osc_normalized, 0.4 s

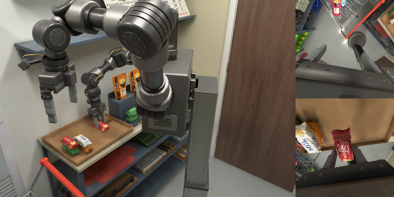R 487 -209 988, -19 8 -98, -38 -92 0, 50. L 297 449 1474, 0 0 -100, 0 -100 0, 110. Base. Camera -71 1017 1822, 19 -87 -45, -98 -21 0

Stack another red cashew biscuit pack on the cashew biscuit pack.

[-0.353, -0.589, 0.089, 0.003, 0.009, 0.388, 0.54, 0.000, 0.000, 0.000, 0.000, 0.000, 0.000, -1.00, 0.000, 0.000, 0.000]
